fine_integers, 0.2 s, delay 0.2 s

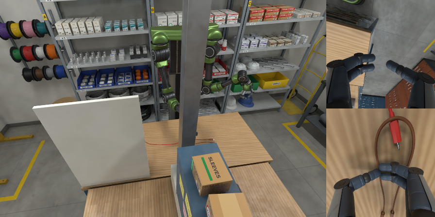R 616 -67 -1, -1 0 -100, -100 4 1, 0, tips 0 -8 128, 12 5 130, -12 5 130. L 303 522 152, 22 4 -97, -17 98 0, 22, tips 0 20 130, 12 -19 131, -12 -19 130. Base. Camera 1509 -368 1113, -78 8 -63, 13 99 -3
61618,-6710,-94,21765,-22606,-127,0,0,-840,12794,1152,512,13038,-1152,514,13049,30342,52163,15157,-2552,29046,293,2159,0,1973,12959,1151,-1881,13083,-1152,-1912,13031,0,0,0

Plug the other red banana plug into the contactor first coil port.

61468,-6704,-949,21719,-22570,-213,0,0,-591,12728,1152,85,12878,-1151,65,12885,30355,52156,15165,-2553,29051,292,2162,0,1955,12951,1151,-1951,13026,-1152,-1979,13021,6,-5,3
